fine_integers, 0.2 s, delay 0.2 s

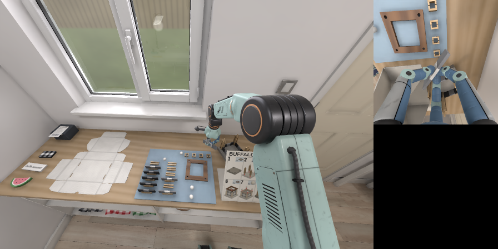R 550 100 167, 0 0 -100, 82 -58 0, 0, tips 0 -10 146, 4 5 146, -5 5 144. Base. Camera 54 215 790, 73 5 -69, 6 -100 0
55035,9963,16741,-27887,-14417,-74,0,0,-994,14567,378,517,14563,-537,534,14416,0,0,0

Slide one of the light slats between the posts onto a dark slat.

57776,355,18122,-29455,-11201,2,5122,0,2617,11644,-3333,-1918,9860,3145,-1804,10123,-16,19,-1
